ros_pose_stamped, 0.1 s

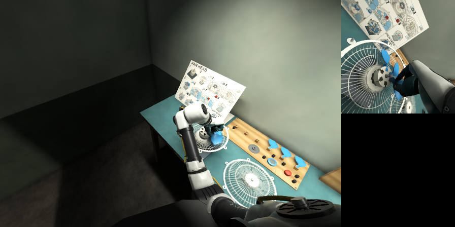R 413 -329 134, -27 -13 -95, 46 -89 -1, 0, tips 15 40 124, 16 55 125, 7 44 67, -9 40 59, -20 38 55. Base. Head -15 46. Camera 70 -24 708, 67 -18 -72, -26 -97 0
pose: {position: {x: 0.4134, y: -0.3289, z: 0.1335}, orientation: {x: 0.960, y: 0.233, z: -0.151, w: 0.033}}
gripper: {position: 0.0000}
thumb: {thumb_x: 0.0152, thumb_y: 0.0397, thumb_z: 0.1239}
index: {index_x: 0.0163, index_y: 0.0548, index_z: 0.1250}
middle: {middle_x: 0.0066, middle_y: 0.0437, middle_z: 0.0670}
ring: {ring_x: -0.0093, ring_y: 0.0398, ring_z: 0.0593}
little: {little_x: -0.0201, little_y: 0.0377, little_z: 0.0551}
base: {forward: 0.0000, left: 0.0000, turn_left: 0.000}
head: {pan: -0.262, tilt: 0.802}

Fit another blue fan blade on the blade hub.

pose: {position: {x: 0.4155, y: -0.3282, z: 0.1330}, orientation: {x: 0.960, y: 0.233, z: -0.151, w: 0.033}}
thumb: {thumb_x: 0.0153, thumb_y: 0.0456, thumb_z: 0.1219}
index: {index_x: 0.0166, index_y: 0.0492, index_z: 0.1230}
middle: {middle_x: 0.0065, middle_y: 0.0436, middle_z: 0.0673}
ring: {ring_x: -0.0095, ring_y: 0.0400, ring_z: 0.0588}
little: {little_x: -0.0197, little_y: 0.0380, little_z: 0.0550}
base: {forward: 0.0000, left: -0.0001, turn_left: 0.000}
head: {pan: -0.261, tilt: 0.802}
